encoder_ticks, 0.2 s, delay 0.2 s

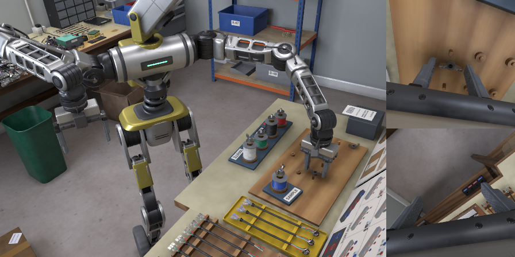R joints -13 127 21 118 -56 78 -145, 352 -305 291, 0 0 -100, 0 100 0, 110. L joints 88 47 -116 60 -77 65 -55, 528 403 32, 0 0 -100, -91 -42 0, 54. Torso joints 420. Base. Camera 1229 -304 868, -77 29 -56, 39 92 -7
1898,3496,2289,3386,1416,2931,400,110,3046,2588,727,2730,1177,2791,1417,54,420,0,0,2048

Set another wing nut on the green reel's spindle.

1897,3495,2288,3386,1416,2931,400,110,3041,2582,713,2722,1187,2774,1412,54,420,0,0,2048
